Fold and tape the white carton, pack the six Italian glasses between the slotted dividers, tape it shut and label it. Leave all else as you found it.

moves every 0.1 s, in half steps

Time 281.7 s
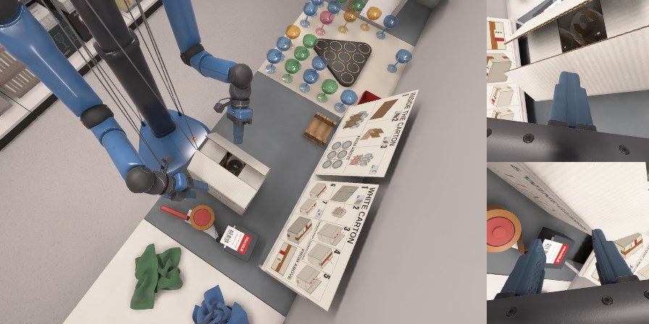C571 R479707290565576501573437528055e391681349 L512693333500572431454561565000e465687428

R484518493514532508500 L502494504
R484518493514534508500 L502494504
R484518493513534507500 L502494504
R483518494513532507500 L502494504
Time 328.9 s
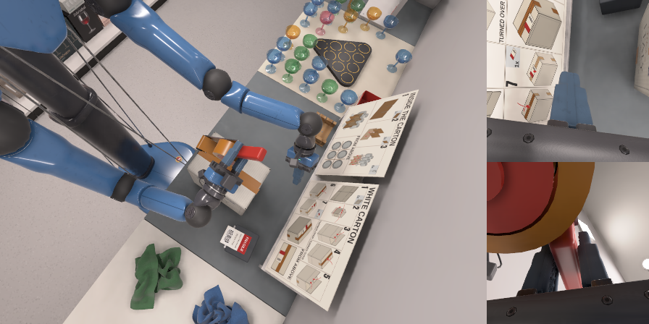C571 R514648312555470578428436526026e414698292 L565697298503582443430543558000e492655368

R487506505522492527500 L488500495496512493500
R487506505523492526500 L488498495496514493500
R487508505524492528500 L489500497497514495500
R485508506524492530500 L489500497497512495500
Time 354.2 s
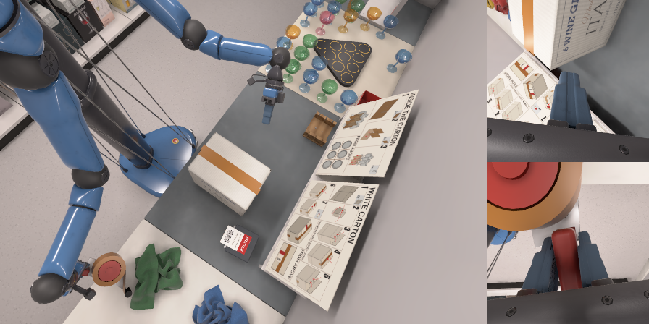C571 R374737224479597508463500407026e395681299 L540697357488567427540571558000e470659422

B508506500
B509506500
B509506499
B508506499
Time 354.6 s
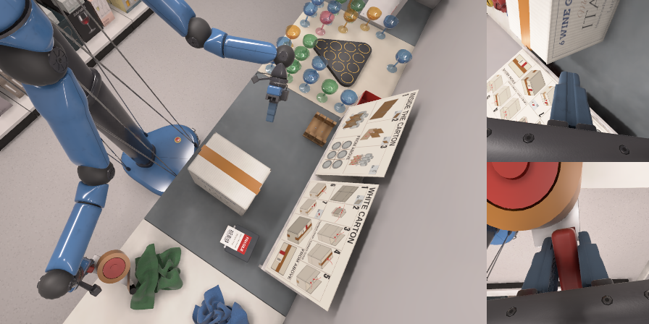C571 R377737227479598508462500407026e399681301 L543697359487567427540571558000e474659425

B508506500
B508506500
B508506500
B507505500
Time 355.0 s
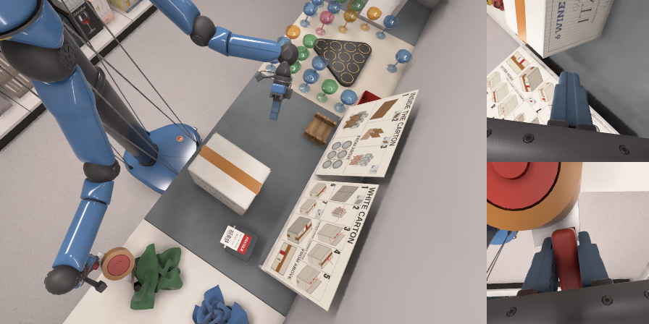C571 R381737229479598508462500407026e403681303 L547697361487567427540571558000e477659427

B507505500
B507505500
B506504500
B505504500
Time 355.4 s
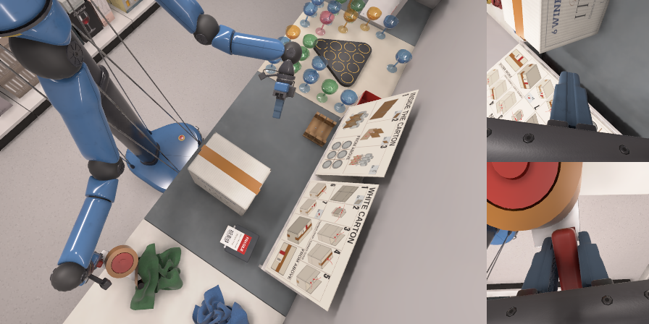C571 R384737231479597508462500407026e406681305 L550697363487567427540571558000e480659429

B505504500
B504503500
B503502500
hold
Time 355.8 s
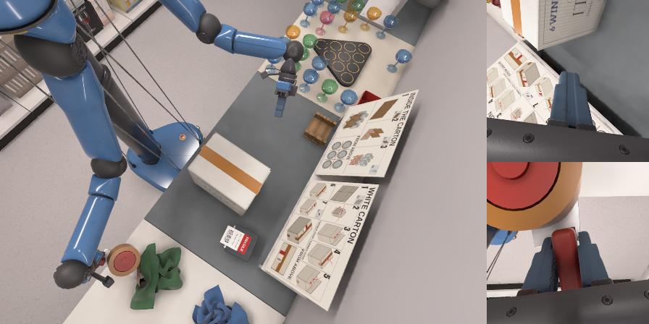C571 R386737232479598508462500407026e408681307 L552697364487567427540571558000e482659430

B502501500
hold
hold
hold
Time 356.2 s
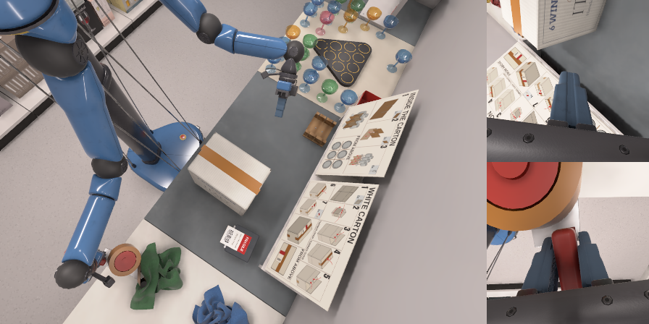C571 R386737232479598508462500407026e408681307 L552697364487567427540571558000e483659431

hold
B501501500
hold
B502501500
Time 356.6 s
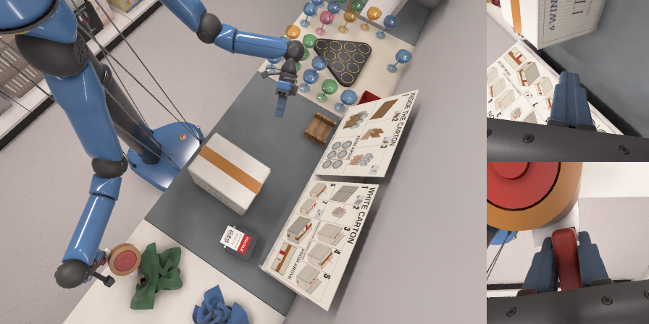C571 R386737233480598508462500407026e408681307 L552697365488567427540571558000e483659431

B502501500
B502502500
B502502500
B503502500
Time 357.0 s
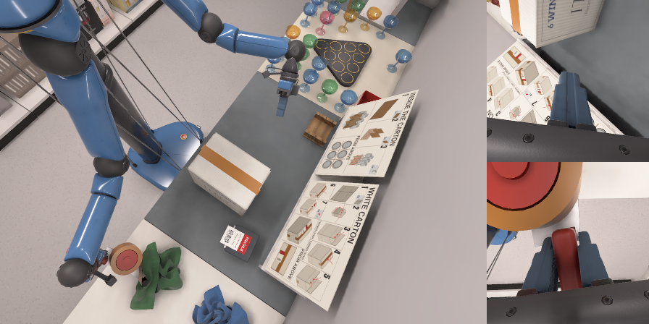C571 R388737233480598508462500407026e409681308 L553697365487567427540571558000e484659432

B503502500
B503502500
B503502500
B503502500
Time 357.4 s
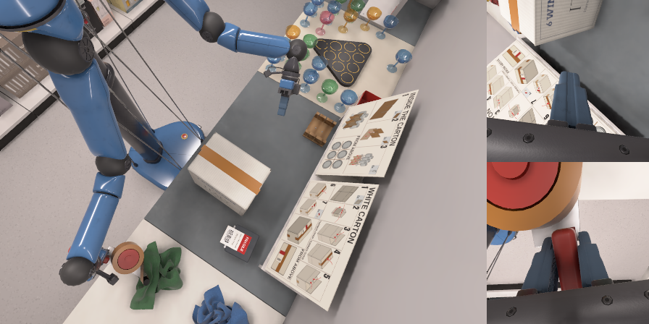C571 R389737234480598508462500407026e411681309 L555697366487567427540571558000e485659432

B503503500
B504503500
B504503500
B504503500
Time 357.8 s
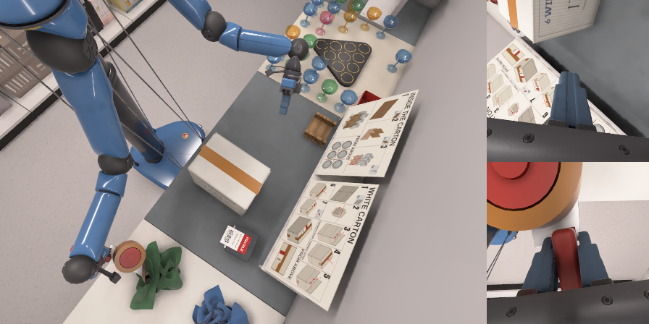C571 R391737235480598508462500407026e412681310 L556697367488567427540571558000e487659433

B504503500
B505503500
B504503500
B504503500
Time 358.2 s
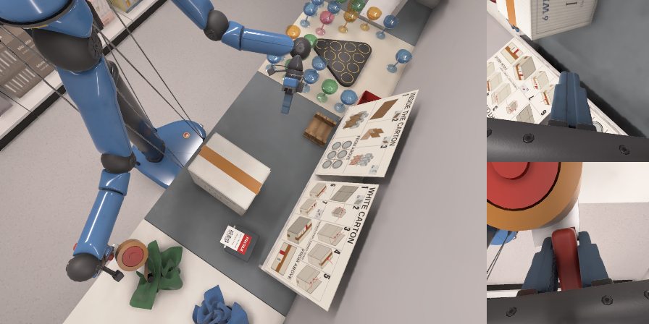C571 R393737237479598508462500407026e414681311 L559697369487567427540571558000e489659435

B504503500
B505503500
B504503500
B504503500
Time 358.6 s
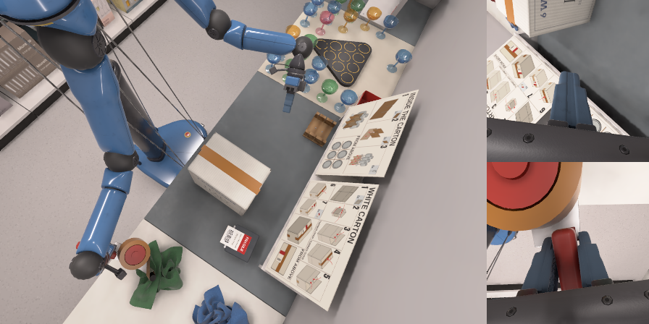C571 R395737238479598508462500407026e416681312 L560697370487567427540571558000e491659436

B504503499
B505503499
B504503500
B504503501
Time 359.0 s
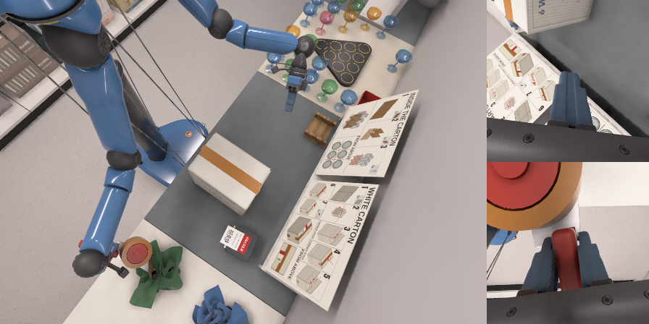C571 R396737239479598508462500407026e418681313 L562697371487567427540571558000e493659437

B504503500
B504503500
B503502500
B503502500
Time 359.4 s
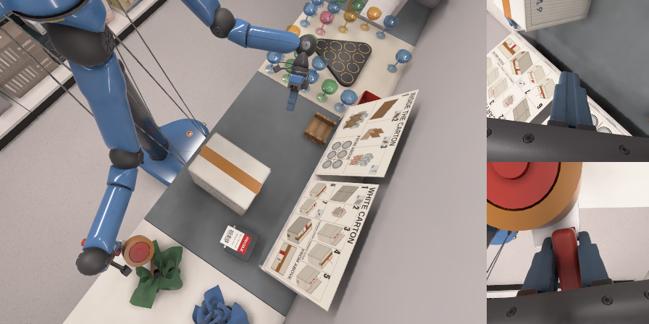C571 R398737240479598508462500407026e420681314 L564697372487567427540571558000e495659438

B503502500
B503502500
B503502500
B503502500
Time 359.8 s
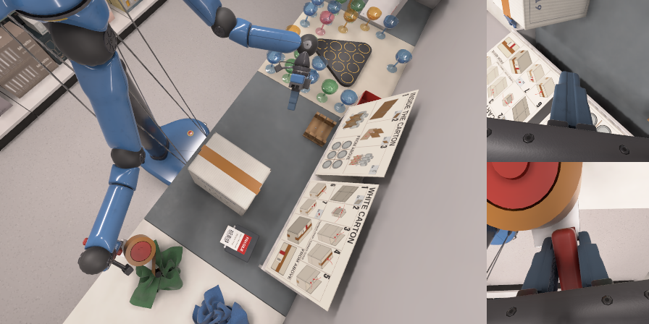C571 R399737241480598508462500407026e421681315 L565697373487567427540571558000e496659439

B502502500
B502502500
hold
B501501500
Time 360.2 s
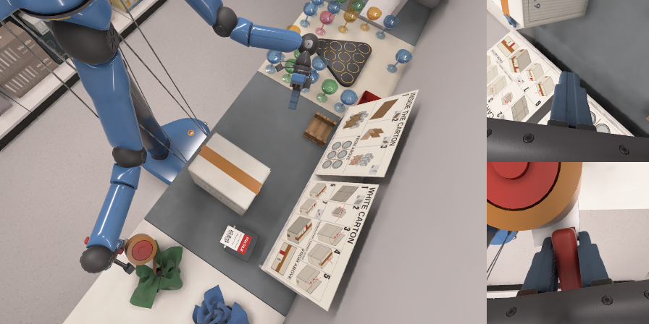C571 R400737242479598508462500407026e422681316 L566697374487567427540571558000e497659440

hold
hold
B501500500
hold
B503502500
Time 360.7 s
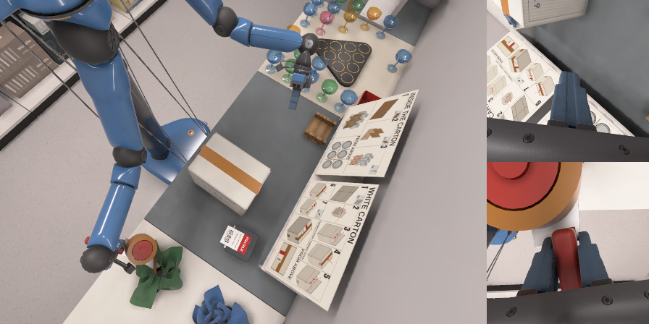C571 R401737242480598508462500407026e423681316 L566697374487567427540571558000e497659440

B507505500
B513510499
B519514499
B524517500
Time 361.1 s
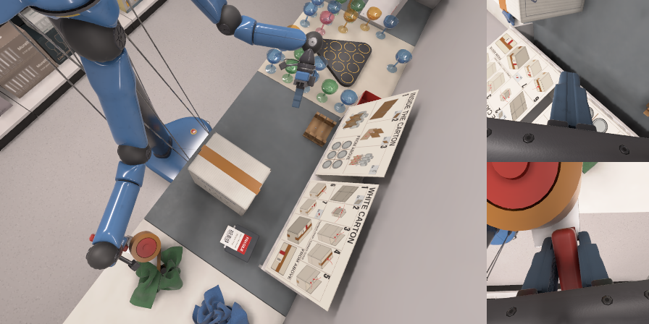C571 R405737245480598509462500407026e428681320 L571696376488567427541570558000e503659443

B528520500
B532523500
B534525499
B535525499
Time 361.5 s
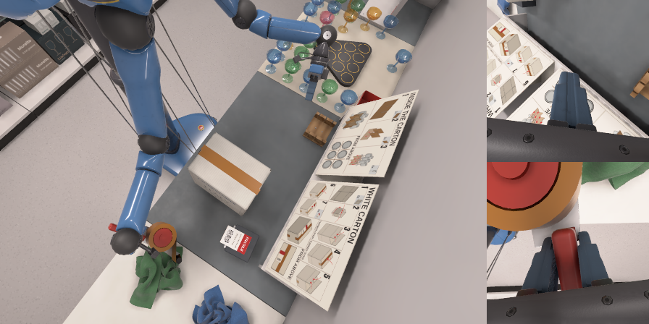C571 R420737254479597509462500407026e442681329 L586697386487567427540571558000e517659453

B535525500
B535525500
B533524499
B530522499
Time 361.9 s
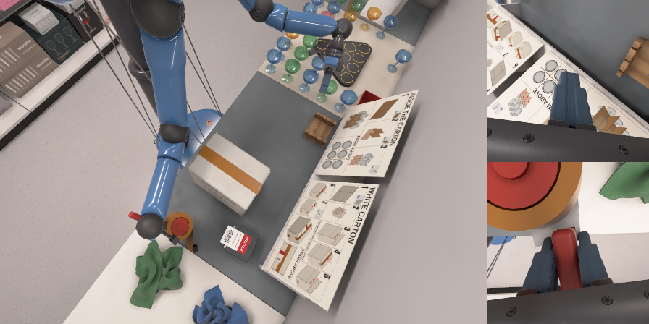C571 R436737265479597508462500408026e458681339 L602697396487567427540571558000e533659462

B527520500
B523516500
B518512500
B512509500
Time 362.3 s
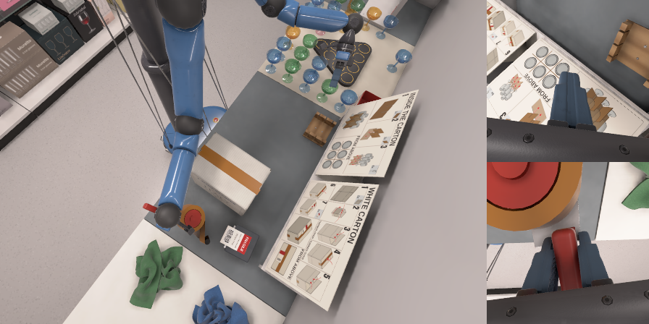C571 R447737272479597508462500408026e469681346 L614697403487567427540571558000e544659469

B506505500
hold
hold
hold
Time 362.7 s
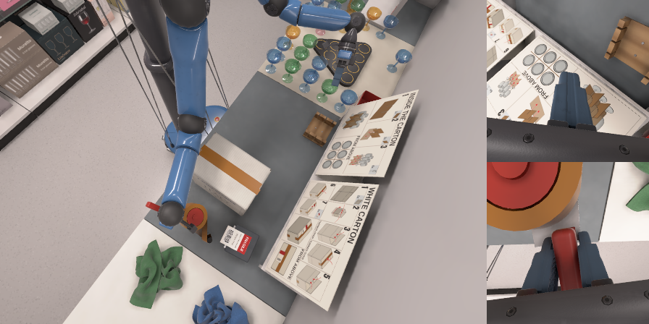C571 R448737273479598509462500408026e470681347 L615697404487567427541571558000e546659470

hold
hold
R504500503
R506520503
